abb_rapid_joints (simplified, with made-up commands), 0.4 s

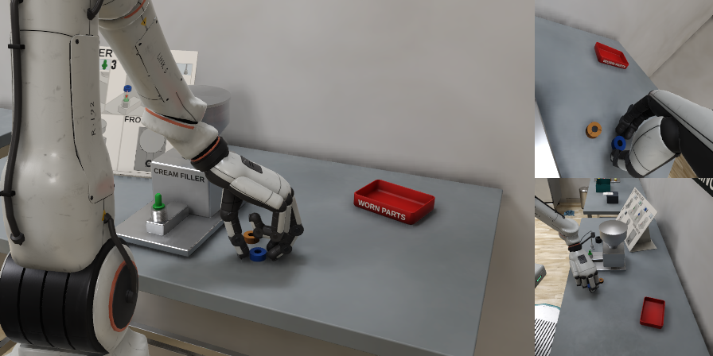R joints -30 3 134 -68 53 99, 490 106 22, 0 0 -100, 73 -69 0, 31, tips 21 40 177, 34 93 178, 9 93 178, -14 57 94, -30 56 85. Torso joints 465. Base. Camera -225 -498 566, 71 58 -40, 64 -77 1
MoveAbsJ [-29.8,3.2,133.7,-67.9,53.2,99.0], v10, fine, tool0;
g_MoveTo 31.0;
Set_thumb [21.4,40.2,176.9];
Set_index [33.5,92.5,178.4];
Set_middle [9.0,92.6,178.1];
Set_ring [-14.0,57.2,93.6];
Set_little [-30.4,55.7,84.7];
Set_torso [464.6];
Set_base [0.0,0.0,0.0];

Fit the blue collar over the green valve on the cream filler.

MoveAbsJ [-29.8,3.2,133.7,-68.0,53.2,99.1], v10, fine, tool0;
g_MoveTo 6.5;
Set_thumb [21.3,47.6,176.2];
Set_index [33.7,85.1,177.6];
Set_middle [9.1,86.4,177.7];
Set_ring [-14.1,57.2,94.1];
Set_little [-29.5,55.7,84.5];
Set_base [-0.1,0.0,0.0];
